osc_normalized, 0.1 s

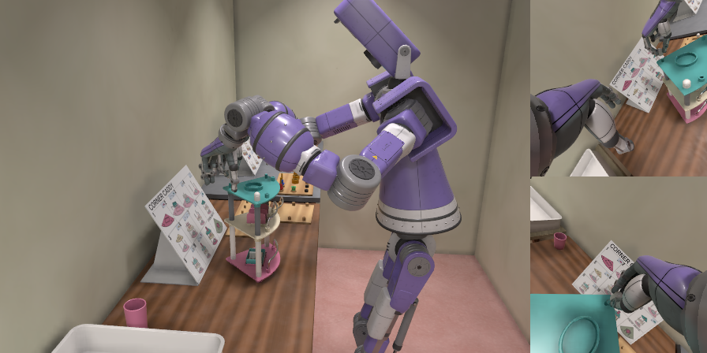R 516 36 1111, 0 0 -100, 96 27 0, 9, tips 15 34 125, 23 57 125, 6 59 126, -10 43 56. L 475 316 1172, 0 0 -100, -83 56 0, 76, tips 15 -1 124, 24 -92 125, 7 -92 125, -10 -41 66. Base. Camera 202 1408 1566, 14 -94 -32, -99 -14 -1

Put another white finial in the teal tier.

[0.000, 0.000, 0.000, 0.000, 0.000, 0.000, 1.00, 0.000, 0.000, 0.000, 0.000, 0.000, 0.000, 0.000, 0.000, 0.000, 0.000, 0.000, 0.000, 0.000, 0.000, 0.000, 0.000, 0.000, 0.000, -0.60, 0.000, 0.000, 0.000, 0.000, 0.000, 0.000, 0.000, 0.000, 0.000, 0.000, 0.000, 0.000, 0.000, 0.000, 0.000]
